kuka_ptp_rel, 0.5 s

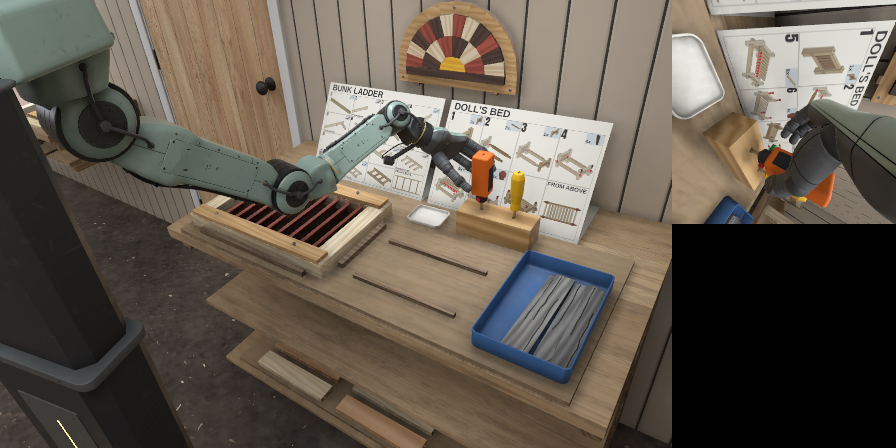R joints 24 43 58 -39 -62 -26, 721 -448 975, -31 -75 -59, 95 -24 -19, 71, tips 20 11 149, 27 101 150, 5 101 150, -16 103 145. Torso joints 676. Camera -413 -659 1642, 73 40 -56, 41 -91 -12

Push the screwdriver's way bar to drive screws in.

PTP_REL {A1 1.84, A2 -0.07, A3 -2.43, A4 0.21, A5 3.09, A6 0.15}
GRIP(71.8)
